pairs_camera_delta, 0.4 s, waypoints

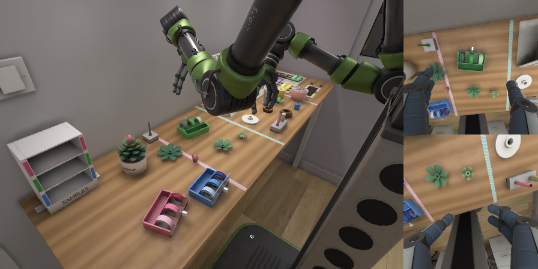R 217 -101 797, 6 85 53, 79 -36 50, 62, tips 0 -40 145, 12 39 147, -12 39 147. L -35 -189 857, -4 82 58, 79 -33 52, 126, tips 0 75 146, 12 -74 147, -12 -75 147. Base. Camera 1354, 4 -81 -58

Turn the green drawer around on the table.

R: position x=+0 y=+0 z=+0 rotation rx=+0.1 ry=+0.0 rz=+0.0 grip=+1 thumb thumb_x=+0 thumb_y=+0 thumb_z=+0 index index_x=+0 index_y=+0 index_z=+0 middle middle_x=+0 middle_y=+0 middle_z=+0 | L: position x=-6 y=+138 z=+100 rotation rx=+0.1 ry=+0.0 rz=+0.0 thumb thumb_x=+0 thumb_y=+0 thumb_z=+0 index index_x=+0 index_y=+0 index_z=+0 middle middle_x=+0 middle_y=+0 middle_z=+0 | base forward=+0 left=+0 turn_left=+0.0
